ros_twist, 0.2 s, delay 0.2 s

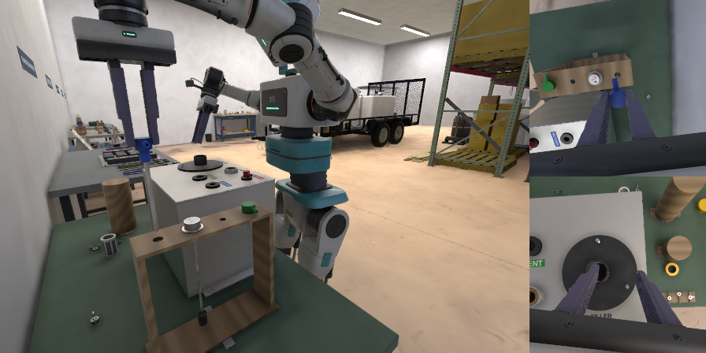R 409 -148 391, 36 9 -93, 1 -100 -9, 62. L 588 383 470, 0 0 -100, 98 19 0, 25. Base. Camera 576 847 522, -40 -87 -28, -91 42 -2

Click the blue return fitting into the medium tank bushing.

right_twist: {linear: {x: 0.000, y: 0.000, z: 0.000}, angular: {x: 0.00, y: 0.00, z: 0.00}}
right_gripper: {position: 0.062}
left_twist: {linear: {x: -0.110, y: -0.155, z: 0.065}, angular: {x: 0.00, y: 0.00, z: 0.00}}
left_gripper: {position: 0.000}
cmd_vel: {linear: {x: 0.000, y: 0.000}, angular: {z: 0.00}}
